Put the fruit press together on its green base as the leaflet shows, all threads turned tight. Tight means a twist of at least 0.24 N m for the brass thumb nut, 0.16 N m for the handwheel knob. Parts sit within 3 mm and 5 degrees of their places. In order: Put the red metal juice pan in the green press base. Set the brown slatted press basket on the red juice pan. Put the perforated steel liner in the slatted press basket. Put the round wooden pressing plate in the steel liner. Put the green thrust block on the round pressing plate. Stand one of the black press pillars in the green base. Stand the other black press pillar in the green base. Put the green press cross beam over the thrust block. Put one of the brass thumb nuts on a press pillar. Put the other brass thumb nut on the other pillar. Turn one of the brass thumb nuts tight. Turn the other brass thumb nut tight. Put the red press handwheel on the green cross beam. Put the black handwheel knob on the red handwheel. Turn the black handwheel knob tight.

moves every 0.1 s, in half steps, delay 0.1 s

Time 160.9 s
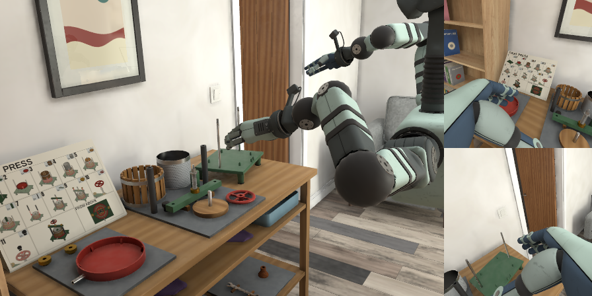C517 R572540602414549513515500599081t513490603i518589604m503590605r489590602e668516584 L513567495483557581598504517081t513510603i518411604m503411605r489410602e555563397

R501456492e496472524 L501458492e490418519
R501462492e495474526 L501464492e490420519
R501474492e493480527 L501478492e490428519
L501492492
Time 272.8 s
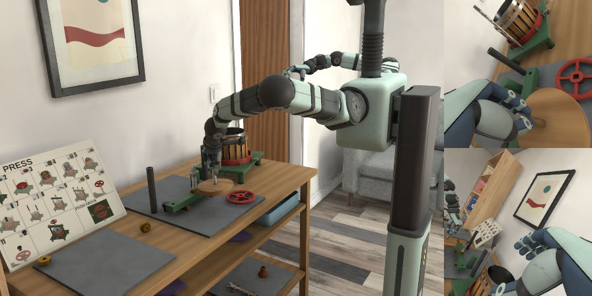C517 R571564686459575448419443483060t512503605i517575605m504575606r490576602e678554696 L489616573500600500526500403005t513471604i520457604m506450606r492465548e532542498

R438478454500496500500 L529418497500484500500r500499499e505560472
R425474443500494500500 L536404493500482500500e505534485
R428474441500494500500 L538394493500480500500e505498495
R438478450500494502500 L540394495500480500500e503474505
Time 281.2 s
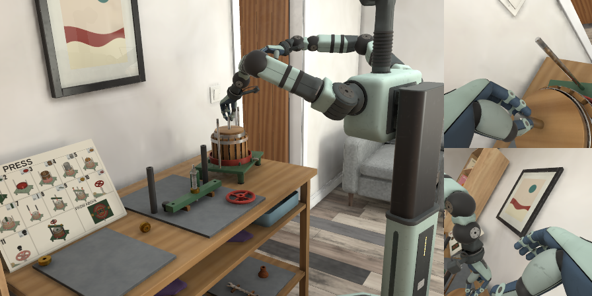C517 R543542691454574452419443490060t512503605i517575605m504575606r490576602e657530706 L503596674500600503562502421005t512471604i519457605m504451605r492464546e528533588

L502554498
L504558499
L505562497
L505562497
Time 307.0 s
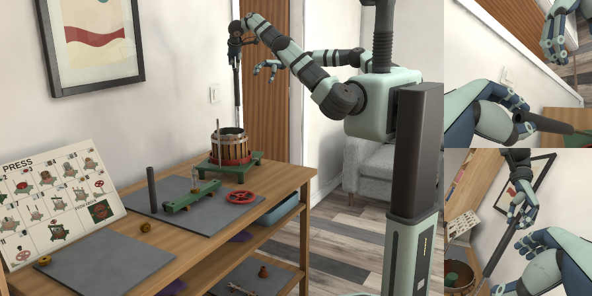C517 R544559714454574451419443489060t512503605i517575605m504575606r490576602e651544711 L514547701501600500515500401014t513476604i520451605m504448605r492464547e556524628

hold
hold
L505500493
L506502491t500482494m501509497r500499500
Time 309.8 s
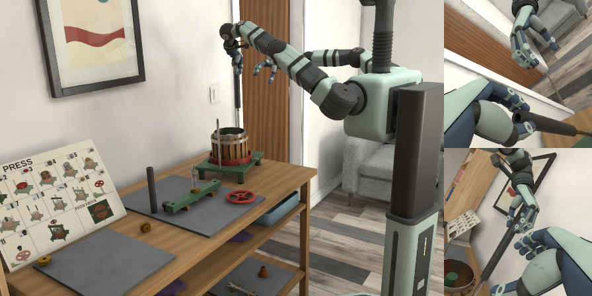C517 R543560714454574451419443489060t512503605i517575605m504575606r490576602e651544711 L515550701497600502466501406014t513476604i520451605m505448605r492463547e551528628

hold
L503512493502500498500
L503522493502498498500
L503516494502488500500e496500497
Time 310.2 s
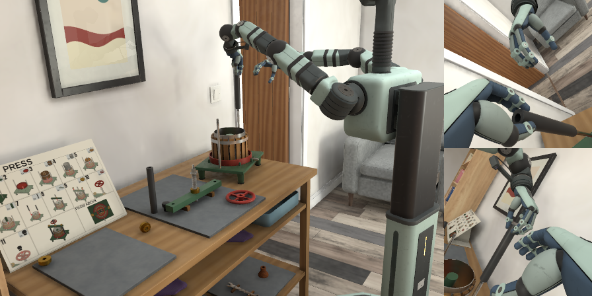C517 R544559714454574451419443489060t512503605i517575605m504575606r490576602e651544711 L515551701498600503466502406014t513476604i520451605m505448605r492463547e551527627

L503506494500478500500
L507502495500474500500
L507502495500474500500
L505502497500472502500
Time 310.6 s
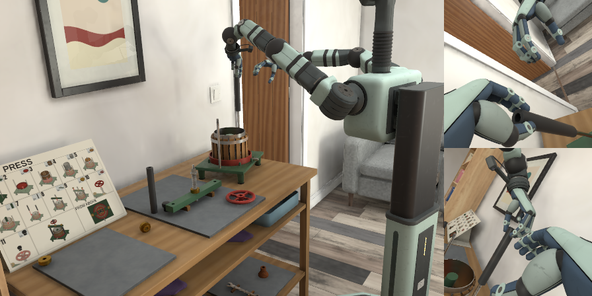C517 R544560714454574451419443489060t512503605i517575605m504575606r490576602e651544711 L515553701498600503482503402014t513476604i520451605m505448605r492463547e550526625

L503502496500468502500
L503502496500468500500
L503500496500468500500
L505500497500470500500
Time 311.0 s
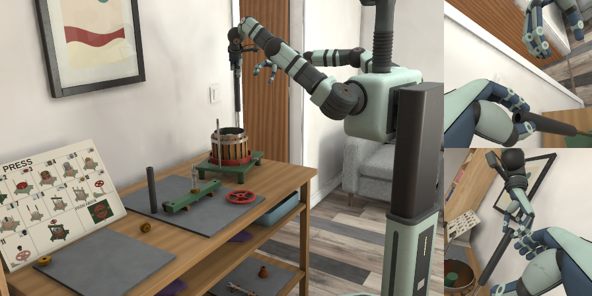C517 R544559714454574451419443489060t512503605i517575605m504575606r490576602e651544711 L515554701497600502504502400014t513476604i520451605m505448605r492463547e548525622

L505498497502474502500
L505500497502474502500
L505500497500476500500
L505502497500486500500
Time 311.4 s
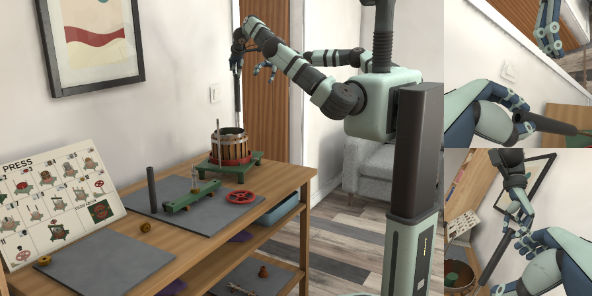C517 R544559714454574451419443489060t512503605i517575605m504575606r490576602e651544711 L515554701496600502525503403014t513476604i520451605m505448605r492463547e546524619

L505502497
L503502496
L503500496500500500500
hold
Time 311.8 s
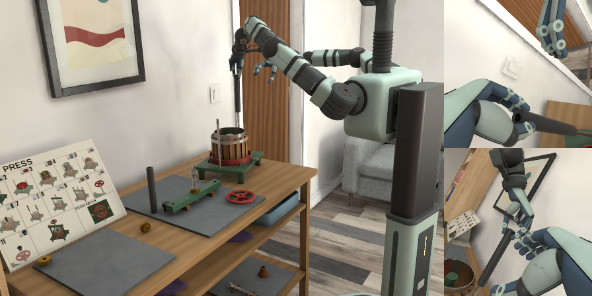C517 R544559714454574451419443489060t512503605i517575605m504575606r490576602e651544711 L515555701496600501529503404014t513476604i520451605m505448605r492463547e546524619

hold
L505526495
L505554495
L501570494500500498500
L501568494
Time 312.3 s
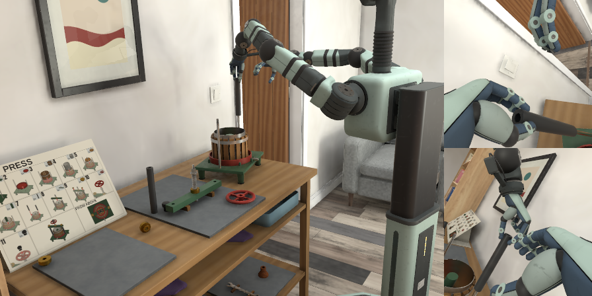C517 R544559714454574451419443489060t512503605i517575605m504575606r490576602e651544711 L515560701496600501529502404014t513476604i520451605m505448605r492463547e542527616

L503568494
L505566497
L505568497
L505570495
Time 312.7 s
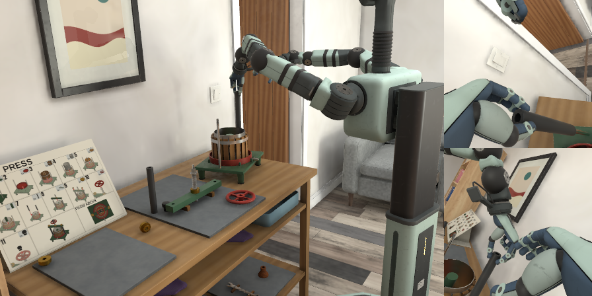C517 R543560714454574451419443489060t512503605i517575605m504575606r490576602e651544711 L515575701496600501529502404014t513476604i520451605m505448605r492463547e535534612

L503570494500500498500
L503568493e482544501
L505566493t503484495i498509496m500511495
L505564493
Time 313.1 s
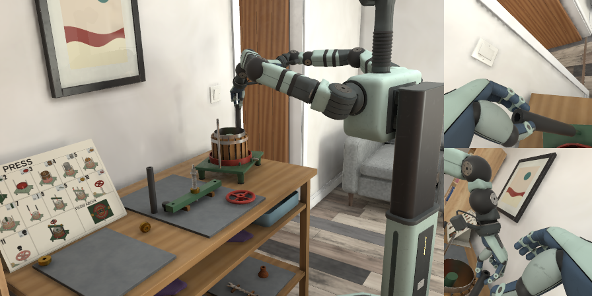C517 R543560714454574451419443489060t512503605i517575605m504575606r490576602e651544711 L514590701497600502529502404014t513475603i520451605m505447605r492463547e530541610

L505550493
L505530493
L505514493
L505504493
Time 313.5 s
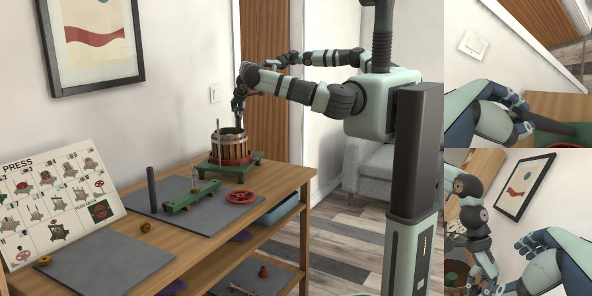C517 R543560714454574451419443489060t512503605i517575605m504575606r490576602e651544711 L514601701497600502529503404014t513475603i520450605m505446605r492463547e528547609

hold
hold
Lt502493499i499505499m500507498
Lt500501500i500501500m500501500
Li500499500m500499500
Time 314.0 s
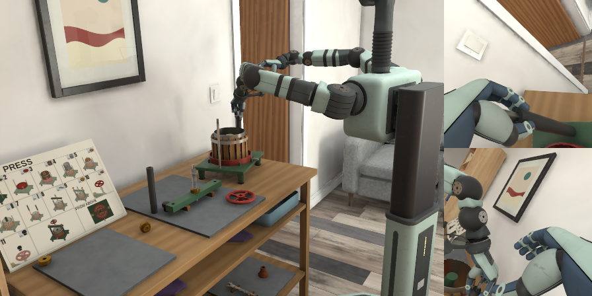C517 R543560714454574451419443489060t512503605i517575605m504575606r490576602e651544711 L514602701497600502529503404015t512475604i520449605m506446606r492463547e528547609

hold
L503502494t500501500i500499500m500500499
Lt500502500i500499500
Lt500505500i500495499m500497499
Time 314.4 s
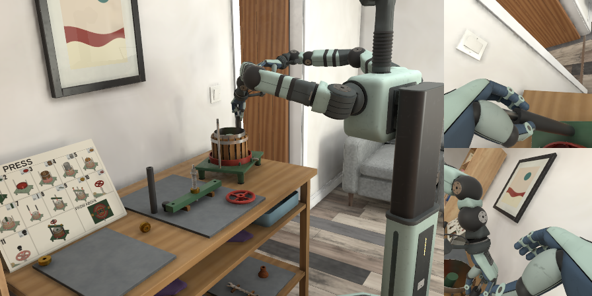C517 R544559714454574451419443489060t512503605i517575605m504575606r490576602e651544711 L515602701497600502529503404018t512476603i520448605m505442606r492463547e528547609

Lt500509500i500487499m500493499r500501504
Lt500509501m500492499
Lt500505501i500492501m500495500r500501504
Lt500502501i499498501m500499501r500501504
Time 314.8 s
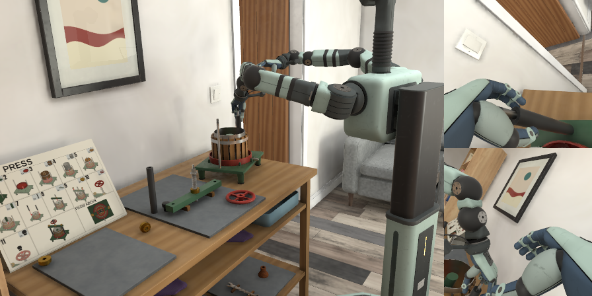C517 R544559714454574451419443489060t512503605i517575605m504575606r490576602e651544711 L515602701497600501529502404034t512483604i520437605m506436605r492464550e528547609

Lr500501504
Lm500501500r500501503
Lr500501502
hold
hold
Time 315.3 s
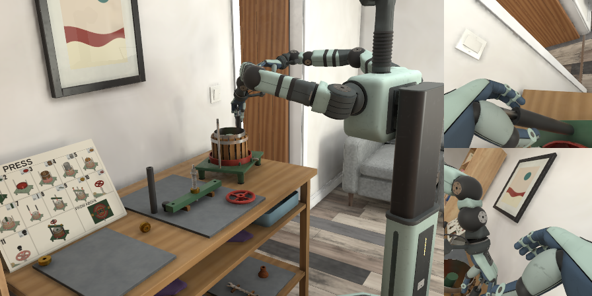C517 R544559714454574451419443489060t512503605i517575605m504575606r490576602e651544711 L515602701497600501529502404038t512486605i520435606m506435605r492466555e528547609

hold
hold
L500496500
L500496502
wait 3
